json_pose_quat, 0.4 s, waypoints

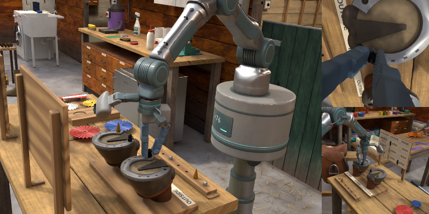R 632 301 135, 0 0 -100, 97 -23 0, 12. Base. Camera 1004 1180 622, -40 -85 -34, -91 40 5
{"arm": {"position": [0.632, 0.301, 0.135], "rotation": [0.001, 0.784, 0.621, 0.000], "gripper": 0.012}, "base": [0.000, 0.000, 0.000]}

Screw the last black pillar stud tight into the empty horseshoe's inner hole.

{"arm": {"position": [0.633, 0.298, 0.136], "rotation": [0.004, 0.875, 0.484, -0.002], "gripper": 0.022}}
